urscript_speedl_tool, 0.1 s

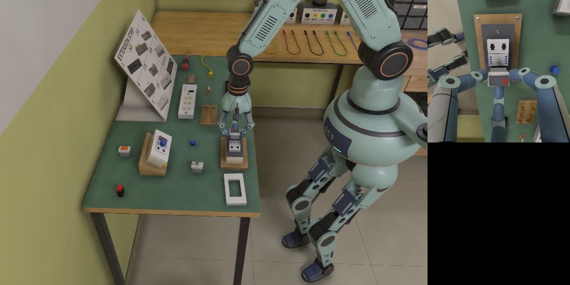R 83 743 903, 0 100 -2, -84 1 54, 28, tips 0 -27 146, 24 13 146, -10 6 146. Base. Camera 1628, 1 66 75, 100 -2 0

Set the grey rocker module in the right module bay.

speedl(in_tool([0.001, 0.001, 0.027, 0.00, 0.00, 0.00]), a=5)
rq_move(232)
set_thumb([0.000, 0.000, 0.000])
set_index([0.000, 0.000, 0.000])
set_middle([-0.011, -0.003, 0.000])
set_base([0.000, 0.000, 0.00])
